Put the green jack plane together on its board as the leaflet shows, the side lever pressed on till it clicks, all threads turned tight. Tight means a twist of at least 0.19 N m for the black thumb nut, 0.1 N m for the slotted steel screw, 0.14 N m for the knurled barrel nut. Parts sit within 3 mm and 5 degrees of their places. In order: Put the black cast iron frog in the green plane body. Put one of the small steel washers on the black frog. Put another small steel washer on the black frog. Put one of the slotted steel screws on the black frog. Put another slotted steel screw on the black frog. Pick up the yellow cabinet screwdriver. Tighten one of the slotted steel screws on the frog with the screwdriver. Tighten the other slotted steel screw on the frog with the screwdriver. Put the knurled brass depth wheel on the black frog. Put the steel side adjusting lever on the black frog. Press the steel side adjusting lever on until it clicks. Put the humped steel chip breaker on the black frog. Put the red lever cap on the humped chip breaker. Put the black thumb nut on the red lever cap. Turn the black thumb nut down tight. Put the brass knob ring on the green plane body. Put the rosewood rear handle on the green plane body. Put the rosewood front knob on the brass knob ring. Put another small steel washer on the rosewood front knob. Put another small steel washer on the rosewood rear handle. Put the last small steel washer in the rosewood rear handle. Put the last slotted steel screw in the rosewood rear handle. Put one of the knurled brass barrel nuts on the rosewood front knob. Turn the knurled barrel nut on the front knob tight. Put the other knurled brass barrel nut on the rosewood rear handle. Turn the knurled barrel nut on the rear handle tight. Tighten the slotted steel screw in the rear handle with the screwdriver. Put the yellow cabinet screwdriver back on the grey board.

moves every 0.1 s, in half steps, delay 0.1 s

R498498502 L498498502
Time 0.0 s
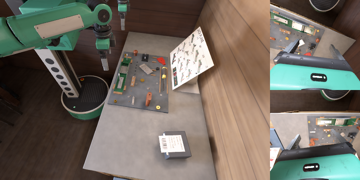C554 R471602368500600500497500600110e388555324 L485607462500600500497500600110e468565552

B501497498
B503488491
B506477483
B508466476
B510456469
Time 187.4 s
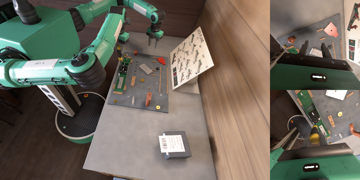C554 R480626417500600501585500448028e461578326 L539646463500600500578500438047e475587530

R498500498500540500500
R496498499500498500500
R496498499
hold
hold
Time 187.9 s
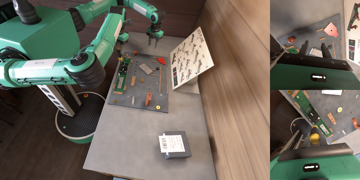C554 R480626417500600501579501439028e461577325 L539646463500600500578500438047e475587530

hold
R496498499500512500500
R496500499500524500500
R496500499500524500500
R496500499500520500500
R498500500500514500500
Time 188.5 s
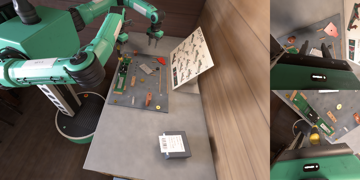C554 R480626417500600501571500429028e461576326 L539646463500600500578500438047e475587530

hold
R497498497500498500500
R497494497500492500500
R498488498
R496484499
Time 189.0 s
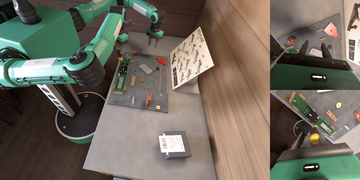C554 R480625417500600501569501428028e461575326 L539646463500600500578500438047e475587530

R496488499
hold
hold
hold
R497488495 L496500489500492502487
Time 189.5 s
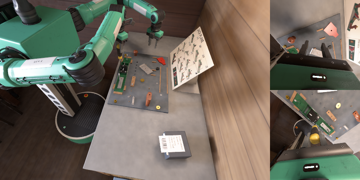C554 R480624417500600500569500428028e461575326 L539646463500600500578500438047e475587530

R495474493 L496502479499484506500
R495454487 L496504460497470512500
R490438481 L497508440497454516500
R483424476 L497514420495438521500
R477418466 L496514407492428525500e547498437
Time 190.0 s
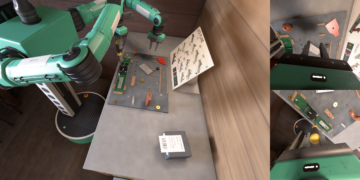C554 R478610413500600501569500428028e458568323 L539649450488599495595510469034e483587520

R467424446500498500500 L495516401492422527500e542500438
R457436423e462460428 L498514399494422527500e540510439
R452460401500496500500e451460407 L498514397494422527500e535516442
R451484389500494500500e450486393 L500514396492420527500e530516447
R450498385e450512391 L500516396492420529500e525516452
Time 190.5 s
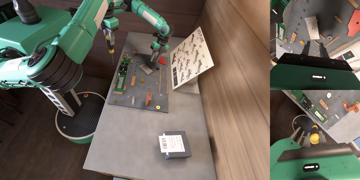C554 R468597391501600501572500430028e447559302 L540654422474593474586534538034e493588505

R450500385500496502500e446522392 L502516398494422529500
R449500386500494502500 L502516398499424534500
R447498386500494502500e430522399 L500514398503426542500
R448500384500494502500e407506400 L498516397506432548500
R450500385e400510406 L498516399509438553500
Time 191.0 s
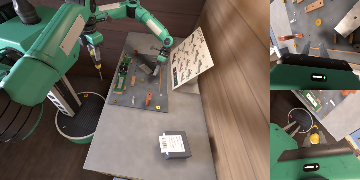C554 R456597363501600501574500433028e433563278 L541658397468584456531553579034e498591493

R450500385500496500500e402530413 L496516399510442557500
R451498387500494500500e403542419 L498516399509442559500e517570414
R451500387500494502500e387528428 L500516400509442559500e510594424
R452500393498496502500e380524439 L499518402509442559500e501594422
R457498409498496500500e402530454 L499514402510442557500e496580423
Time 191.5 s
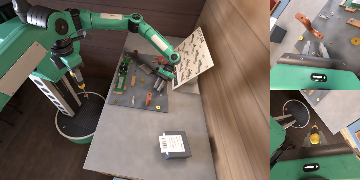C554 R442597329501600501577500437028e398570252 L541664366454565440450537578034e504610466

R465498427500496500500e427534468 L501514404510444556500e491570428
R478500450 L504512417510450549500e487560436
R488500471 L504512433507460541500e487546446
R494498490 L503506458504472528500
L501502478501482515500
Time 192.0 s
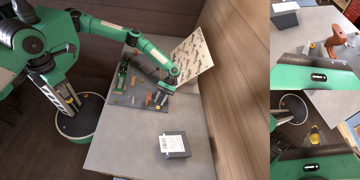C554 R437598316500600501579501438028e385576247 L542667346456552427415503553034e501623453

L500498492501490506500
hold
hold
L500498502
hold
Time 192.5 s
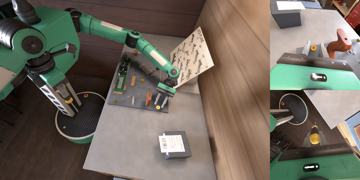C554 R437598316500600501579500438028e385576247 L542667343458550424412499547034e501624451

hold
L497498503
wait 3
R499496504 L499498504
R501496506 L499498506
hold
hold
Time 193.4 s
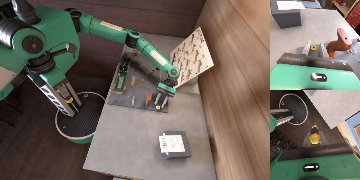C554 R437597317500600501579500438028e385576247 L542667344458550424412499548034e501624451

hold
L499504504
L500512502498500500500
L498520502
L498526502
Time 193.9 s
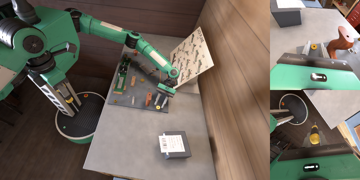C554 R437597317500600501579500438028e385576247 L543670344458550424412499548034e500626451

L500522502
L498514502
hold
L497500503
L499498504
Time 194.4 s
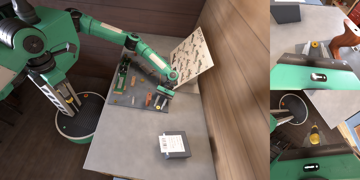C554 R437597317500600501579500438028e385576247 L543674344458550424412499548034e500628449

hold
hold
L498498502500500500466
hold
hold
hold
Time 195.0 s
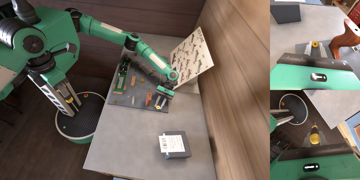C554 R437597317500600501579500438028e385576247 L543674344458550424412499548024e500628449

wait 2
L499494504
L499484504
L497470503499502496500
L495450503497508487500
L495430503495516476500e512456503
L495410503490530461500e511440498
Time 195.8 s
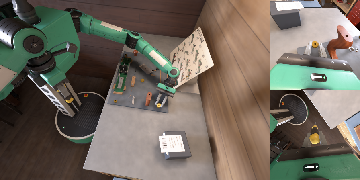C554 R437597317500600501579500438028e385576247 L543666344459551425414506551024e501625451

L494400507487542448500
L484422517486550442500
L474448525486558444500
L466472533485564446500
L463490537485566448500e501480515
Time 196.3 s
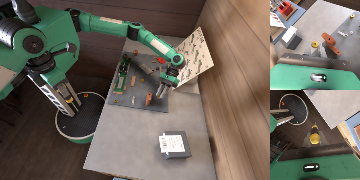C554 R437597317500600501579500438028e385576247 L539647347456564437459548578024e503611454

L463496539485566448500
L465498539487566448500
L467500540487566448500
L467498538487566448500e500486529
L467498538487566448500e499484533
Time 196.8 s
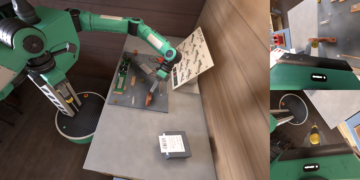C554 R437597317500600501579500438028e385576247 L529647357459580455538559571024e504607461

L467496538486568450500e499488533
L465498537487572456500e498492528
L463500537490576463500e500494518
Re506508501 L463496537494578470500e500492508
L463498539497580475500e499498504
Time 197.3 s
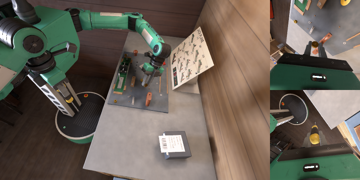C554 R437598317500600501579500438028e385576247 L519647368470591472593534511024e504604471

L463494539498584479500e501490496
L462500541500584480500e500490498
L465498537498582479500e502492502
L468496536498582479500e501494504
L465498537500584480500e501492506
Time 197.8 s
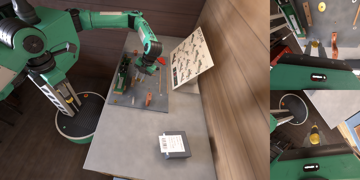C554 R437597317500600501579500438028e386576247 L511646377474596492581517445024e503601472

L465498537500584482500e499488506
Re502502500 L467496538499584485500e496490509
L467498538502582490500e499494506
L463496537506584499500
L461500539511584506500e500484498
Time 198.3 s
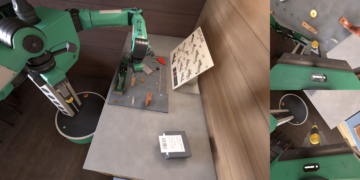C554 R437598317500600501579500438028e385576247 L501646387488599508518510402024e503598475

L463498537512584511500e499456496
L463500537513584513500e496438489
L463500539515584514500e495442487
L465494537515584514500e493442484
L465496537515584514500e492448480
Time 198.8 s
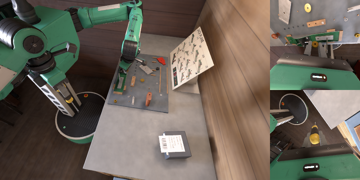C554 R437597317500600501579500438028e385576247 L492646397492595529441519421024e502587473

L465498537517584514500e490444479
L468500536515582514500e493462486
L470508534515580516500e498490489
L480536526517572518500e506518483
L490562516518558518500
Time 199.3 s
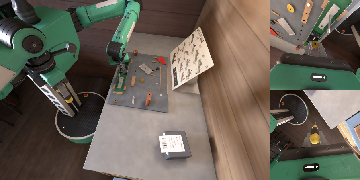C554 R437597317501600501579500438028e385576247 L483648406508590544402515488024e500576470

L500572518513538513500
L505568524507520506500
L503550523502508502500
L502530519
L500512510
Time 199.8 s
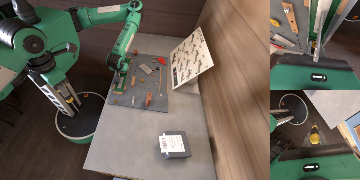C554 R437597317500600501579500438028e385576247 L484665411512586549401505515024e503586467

L499502504
hold
hold
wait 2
L501500506
L502500511500500498500
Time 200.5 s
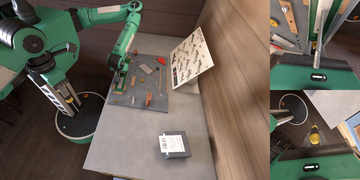C554 R437597317500600501579500438028e385576247 L484666412512586549401506515024e503587469

L501500513
L499500514
L499500514
L501498513
L501498513
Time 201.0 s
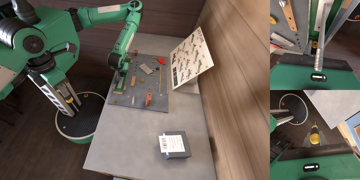C554 R437597317500600501579500438028e385576247 L484666415513586549401506515024e502587472

L501498515
L499498514
L499498512e498496508
L502498511e498494508
L500498508e499494506
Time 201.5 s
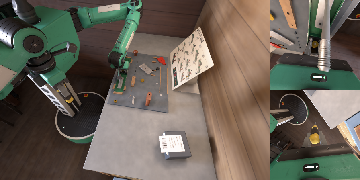C554 R437597317500600501579500438028e385576247 L485666418513586549401506515024e502587474

L499498506e500500502
hold
hold
hold
L499500504500500500510
L499500504500500500504
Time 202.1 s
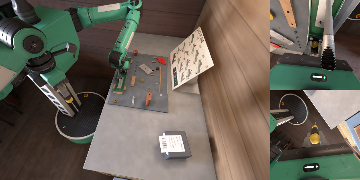C554 R437598317500600501579500438028e385576247 L485666418513586549401506515024e502586475

hold
hold
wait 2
L498496502
L497486497
L494474489
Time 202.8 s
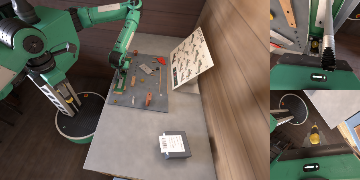C554 R437597317500600501579500438028e385576247 L485666418513586549401506515028e502586475

L492456480498498498500
L491440476497492495500e491442477
L496430481494480490500e484424488
L500434482489464485500e484442499
L507460467484446478500e493472492
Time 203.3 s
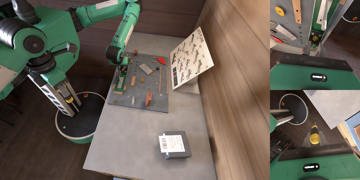C554 R437598317500600501579500438028e385576247 L484653413513587548401511507028e500575471

L515482452481432473500e499488477
L519496441481426473500e501494467
L518498436479422473500e501496466
L518498438479424473500e499496465
L518498438479424473500e499494467
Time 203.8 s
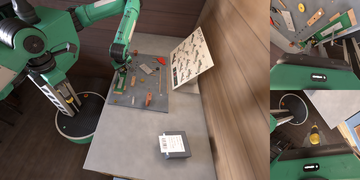C554 R437598317500600501579500438028e385576247 L488648399507592539421529445028e499570465

L520500437481422473500e498496461
L522498437481422473500e502506464
L520500437482420478500e503514466
L518500438483420482500
L520500439483420484500
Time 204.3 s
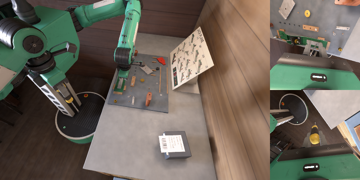C554 R437598317500600501579500438028e385576247 L494648379504596526496527404028e499570453

L518498438484420488500e498504463
L518498438484420490500e496500462
L520500439484418488500e494500462
L520504439484416488500
L518514445486420491500
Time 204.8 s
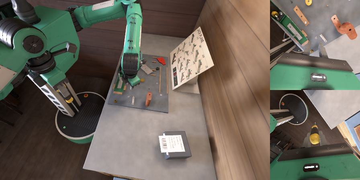C554 R437598317500600501579500438028e385576247 L500648363500599515562512422028e498570445

L515544458485422493500e502524472
L510574472487428495500e505532479
L505582487490444498500e507538485
L500576498492462498500
L497552503494476499500
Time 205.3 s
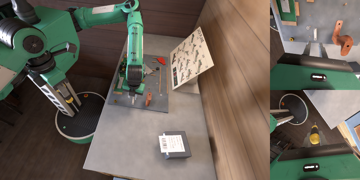C554 R437597317500600501579500438028e386575247 L504662352499600504598502479028e499577438

L497530503496486499500
L500510502
hold
L497498503
L497498503
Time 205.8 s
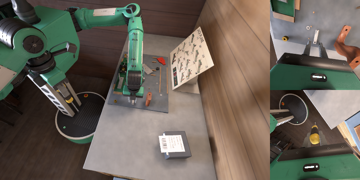C554 R437597317500600501579500438028e385575247 L504670352500600501600500491028e500581439

hold
hold
L500498502500500500492
hold
hold
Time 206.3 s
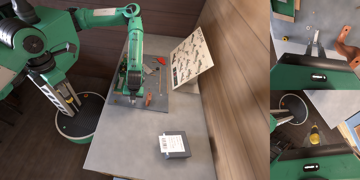C554 R437597317500600501579500438028e385575247 L504670352500600501600500491020e500581439

hold
L497500503
L500504502
L500512502
L500520502
L500522502
L500518502
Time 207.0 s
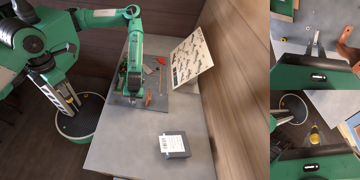C554 R437597317500600501579500438028e385575247 L504673352500600501600501491020e500583438

L499512504
L499504504
hold
hold
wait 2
L500500502500500500480
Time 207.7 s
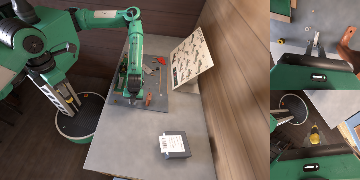C554 R437597317501600501579500438028e385575247 L504676352500600501600500491020e500585438

hold
hold
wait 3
L499498504
L499486504e497488495
L498470502500498500500
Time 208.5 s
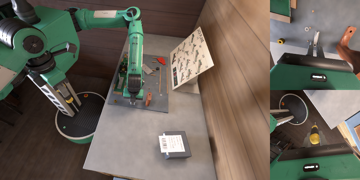C554 R437598317500600501579500438028e385576247 L504676353500600501600501491011e500585438

L496446501498492502500
L497428503496482501500
L499408504493472503500e494456525
L497392503491462504500e491446531
L495382511489450506500e489440543
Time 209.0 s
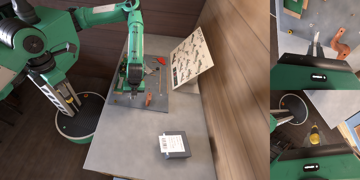C554 R437598317500600501579500438028e385576247 L504658353498600497600502508011e499575442

L492392525488440510500e490446557
L485428548486432515500e493464576
L482462566485426521500e495478595
L479486575485424523500e496492603
L479494579484422525500e489492608
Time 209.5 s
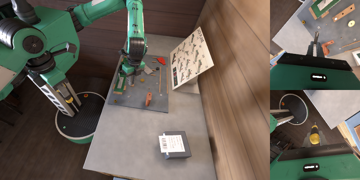C554 R437597317500600501579500438028e385576247 L500637366492598479570520569011e496562467

L476500581486422526500
L478498581486422526500
L478498581488422528500
L480500580489424532500e465506603
L478500581490426537500e457506601
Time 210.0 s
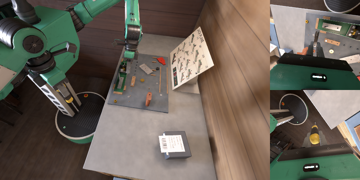C554 R437597317500600501579500438028e385576247 L495637385490592462507539592011e490561492

L478498581491428541500
L476498581490430545500
L479500579490432547500e449566612
L479500579490432547500e441584612
L481506578490434545500e430584603
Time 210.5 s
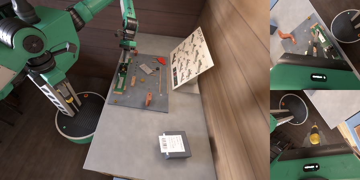C554 R437597317500600501579500438028e385576247 L489637407486582444433534566011e476569522

L483524568490436545500e430584587
L486546554490440545500e436576570
L491562531494456536500e466558535
L495566513496470526500e489544512
L499550504497484514500
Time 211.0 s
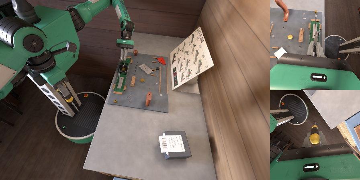C554 R437597317500600501579500438028e385575247 L485650421489572431402503518011e459593544

L498530500499492506500
hold
L496500501
L498498502500500500500
hold
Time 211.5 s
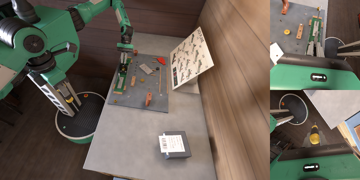C554 R437597317500600501579500438028e385575247 L485654421490571430401500515011e459594544

hold
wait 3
L498498498
hold
hold
hold
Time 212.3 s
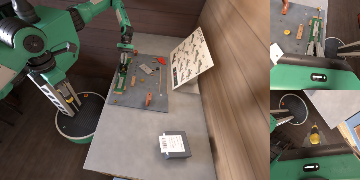C554 R437597317500600501579500438028e385575247 L485654421490571430401500515011e459594544

L496500499
L497502495
L497504493498500500500
L496506491
L496506491
L495504493
